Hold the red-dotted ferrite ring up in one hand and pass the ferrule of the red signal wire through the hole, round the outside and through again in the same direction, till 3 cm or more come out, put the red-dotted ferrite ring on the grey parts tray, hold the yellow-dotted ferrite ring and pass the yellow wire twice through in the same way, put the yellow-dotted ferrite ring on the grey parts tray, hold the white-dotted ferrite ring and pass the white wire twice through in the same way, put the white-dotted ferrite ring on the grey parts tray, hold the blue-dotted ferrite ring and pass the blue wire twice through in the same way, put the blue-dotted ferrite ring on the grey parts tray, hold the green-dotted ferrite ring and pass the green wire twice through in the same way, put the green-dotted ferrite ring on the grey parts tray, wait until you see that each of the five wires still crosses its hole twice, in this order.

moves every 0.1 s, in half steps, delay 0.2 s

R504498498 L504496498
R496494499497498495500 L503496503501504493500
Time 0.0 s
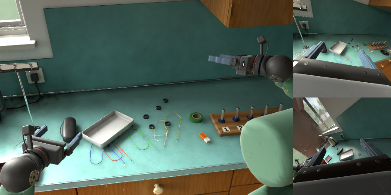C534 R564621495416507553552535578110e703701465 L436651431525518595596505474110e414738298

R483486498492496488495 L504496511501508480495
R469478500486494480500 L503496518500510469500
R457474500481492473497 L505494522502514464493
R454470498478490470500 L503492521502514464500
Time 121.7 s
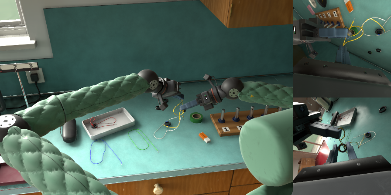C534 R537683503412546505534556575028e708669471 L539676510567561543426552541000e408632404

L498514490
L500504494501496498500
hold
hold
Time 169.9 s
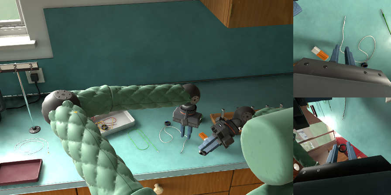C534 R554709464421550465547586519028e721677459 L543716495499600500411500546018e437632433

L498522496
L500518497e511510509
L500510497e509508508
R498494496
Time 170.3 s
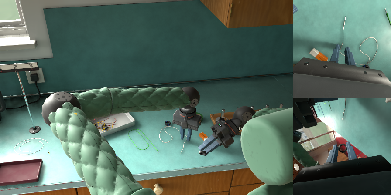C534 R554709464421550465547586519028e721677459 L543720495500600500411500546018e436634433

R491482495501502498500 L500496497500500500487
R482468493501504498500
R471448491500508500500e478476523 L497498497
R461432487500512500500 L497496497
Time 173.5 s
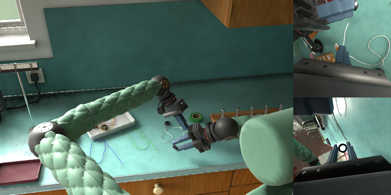C534 R529709473414550512550586492028e701681473 L543705495552579467439562549000e424656425

R521510521e518488492
R518500526e514478496
R512488523e507474501 L497498497
R511480528503502497500e506476502
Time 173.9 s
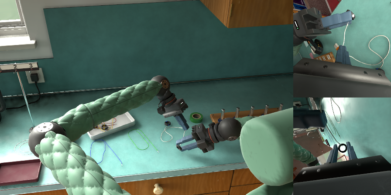C534 R534712477414550512550586492028e706681470 L544705495552579467439562549000e424656425

R512476532505502497500e503474503
R514474536511504493500e502472504
R516476537515506492500e502476504
R514478533518508492500
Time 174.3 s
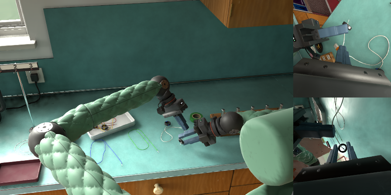C534 R536709483415551514551586493028e708676470 L543705495552579467439562549000e424656424

R513480527515506492500 L500496497500500500510
R507486514510504495500
hold
hold
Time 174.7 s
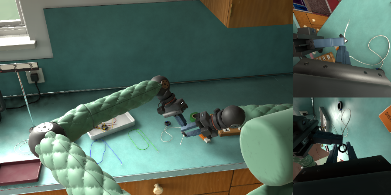C534 R539705490419554522555583500028e710672469 L543705495552579467439562549000e424657425

L497496497
L493488502
L486476507
L475462513
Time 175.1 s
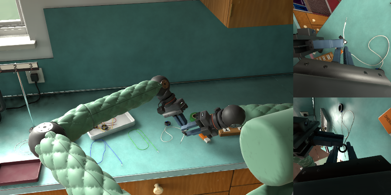C534 R540705491419554524556583501028e710672469 L543704495552579467439562549010e424656425

L467454511501500498507e495486496
R497498497492496503500 L455458491498496490500e475498476
R497498497485494508500 L451470465496494480513e454520452
R497500497481494510500 L449484449495492475500
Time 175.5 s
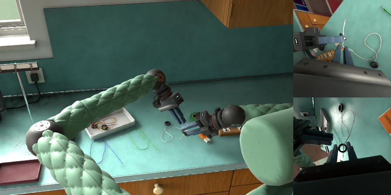C534 R540705490419554523556583500028e710672469 L538697497553578467439562549010e423654423

R498498496482494508500 L456490447495492475503
R500496497488496505500 L465494454496494480500
R500498497495498503500 L478498468496496486500
Re493494505 L492498482498498493500
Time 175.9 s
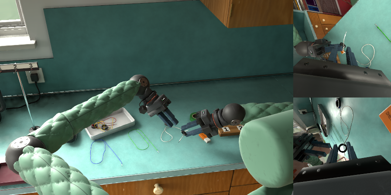C534 R539705490415551513550586492028e711671469 L529694488567567468447573544026e411659411

R501498498
hold
L500500497
hold
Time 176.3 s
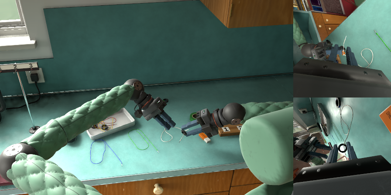C534 R540705491415551512550586491028e712669468 L527694485570564468450576542026e407661405

R497496497
L500496497
hold
R500498497
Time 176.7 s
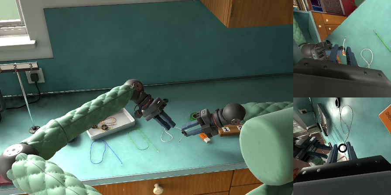C534 R539705491415551512550586491028e712670468 L527694485570564468450576542026e407661405

hold
hold
hold
L504508493500502500500
